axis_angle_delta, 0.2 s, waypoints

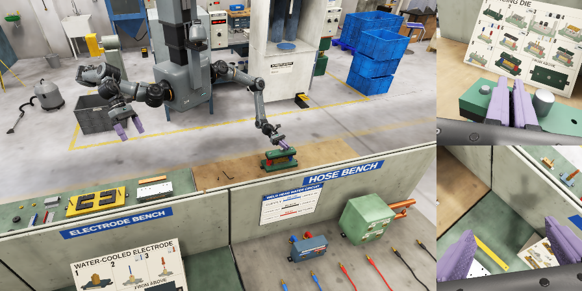R 301 -520 1444, 59 -1 -81, 34 -90 26, 94. L 552 373 990, 96 -24 -12, -25 -97 -1, 9. Base. Camera 1206 -856 2072, -58 53 -62, 69 72 -3

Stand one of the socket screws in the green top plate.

right position: 0.0 0.0 0.0
left rotation: -0.75 -0.64 -0.17 0.1; gripper: 2.4
base: 0.0 0.0 0.0
